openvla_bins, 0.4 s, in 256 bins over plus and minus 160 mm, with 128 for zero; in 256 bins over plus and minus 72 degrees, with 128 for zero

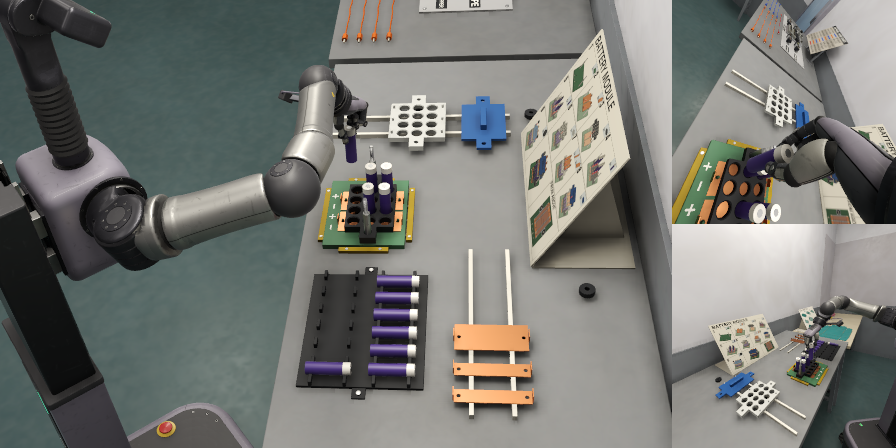R 27 -177 1822, 7 75 66, 58 -57 59, 9, tips 13 25 104, 13 55 105, 6 38 53, -8 36 47. Base. Camera 1263, -9 -74 -67

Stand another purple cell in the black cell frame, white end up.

128 129 129 128 128 128 0 128 128 128 128 128 128 128 128 128 128 128 128 128 128 128
